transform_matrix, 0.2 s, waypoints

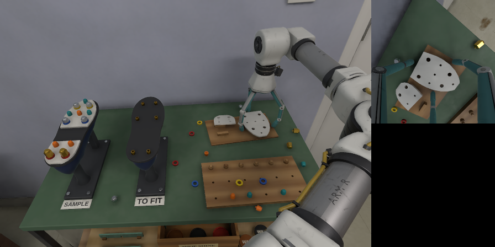R 709 -405 22, 0 1 -100, -99 -11 0, 118, tips 0 -65 199, 57 32 199, -57 32 199. Base. Camera 87 -177 590, 74 3 -67, -2 -100 -6
matrix: 0.107 -0.994 -0.001 0.709 -0.994 -0.107 0.007 -0.405 -0.007 0.001 -1.000 0.022; gripper: 0.118; thumb: 0.000 -0.065 0.199; index: 0.057 0.032 0.199; middle: -0.057 0.032 0.199
base: 0.000 0.000 0.000

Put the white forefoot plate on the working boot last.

matrix: 0.107 -0.994 -0.001 0.709 -0.994 -0.107 0.007 -0.405 -0.007 0.001 -1.000 0.021; gripper: 0.107; thumb: 0.000 -0.059 0.199; index: 0.052 0.030 0.199; middle: -0.052 0.030 0.199
